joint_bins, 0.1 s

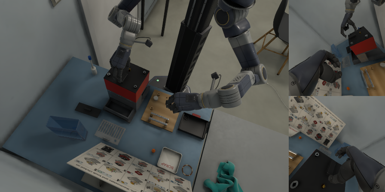R joints 26 42 -68 109 17 -87 38, 481 -30 297, 7 3 -100, 96 27 7, 70, tips 15 4 124, 24 89 125, 7 89 125, -10 40 66, -21 39 59. L joints 79 52 -67 98 92 -78 -49, 459 272 332, 14 -22 -97, -55 79 -26, 19, tips 15 -30 124, 23 -64 125, 6 -64 126, -10 -40 66, -21 -39 59. Torso joints 728. Base. Camera 825 400 1068, -37 -31 -88, -68 73 4

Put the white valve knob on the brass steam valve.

131 128 129 131 130 126 126 187 128 128 128 128 128 128 128 128 128 128 128 128 128 128 128 130 127 127 130 128 126 126 60 128 131 128 128 125 128 128 124 128 128 128 128 128 128 128 128 128 128 128
